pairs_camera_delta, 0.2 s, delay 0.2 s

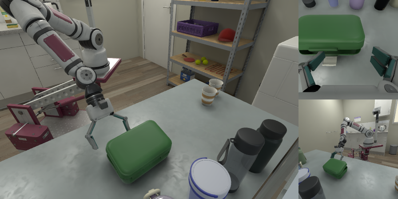R -129 146 582, 41 91 -2, -80 35 -49, 120. Camera 1264, -1 -82 -57

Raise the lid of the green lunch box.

position x=+18 y=-30 z=-52 rotation rx=-1.5 ry=+0.8 rz=-1.0
